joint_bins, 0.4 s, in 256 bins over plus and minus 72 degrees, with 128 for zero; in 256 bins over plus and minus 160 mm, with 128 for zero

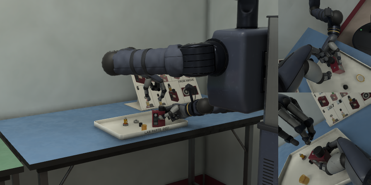R joints 31 32 -74 115 -28 -64 151, 510 -3 51, 54 73 -42, 80 -60 0, 23, tips 16 27 124, 24 65 126, 7 66 125, -10 43 56, -22 42 51. L joints 84 22 -87 73 119 -76 -73, 529 16 137, 1 1 -100, 50 87 1, 34, tips 15 -22 124, 24 -71 125, 6 -71 125, -10 -40 66, -21 -39 60. Torso joints 630. Base. Camera -810 1141 532, 77 -60 -21, -62 -79 -2

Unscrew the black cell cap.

128 128 128 128 128 128 128 21 128 128 128 128 128 128 128 128 128 128 128 128 128 128 128 127 117 125 120 131 116 107 89 128 129 128 128 128 128 128 128 128 129 128 128 127 128 128 127 128 128 128
